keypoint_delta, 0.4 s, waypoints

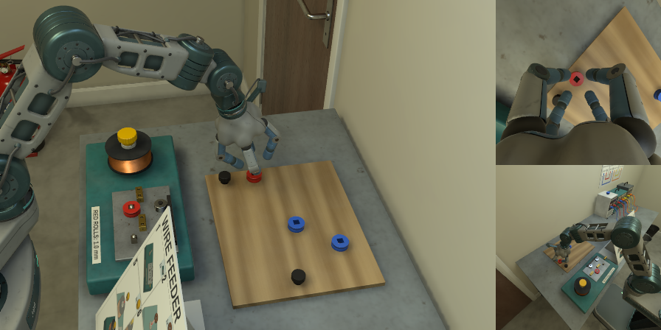R 29 884 997, 27 95 15, 19 10 -98, 43, tips 0 -31 157, 31 0 158, 0 31 157, -31 0 157. Base. Camera 959, 1 67 74, 100 -2 0

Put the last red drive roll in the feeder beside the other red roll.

R535524520442518461438506469t500500500i500500500m500500500r500500500 B500500500
